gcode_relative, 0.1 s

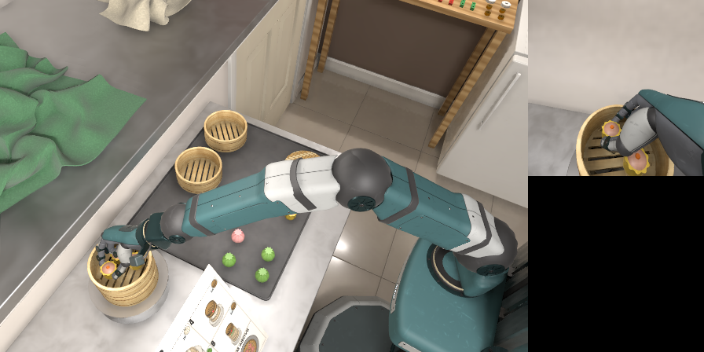R 726 367 148, 10 53 -84, 99 -15 2, 17, tips 16 25 124, 16 68 126, 6 45 63. Base. Camera 300 545 1016, 24 -54 -81, -87 -49 7

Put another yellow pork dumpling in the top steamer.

G91 G1 X0.0 Y0.0 Z0.0 A0.0 B0.0 C0.0 S2.6
M100 (thumb) -0.8 -6.0 1.1
M100 (index) 0.0 4.0 1.0
M100 (middle) 0.0 -1.1 0.0
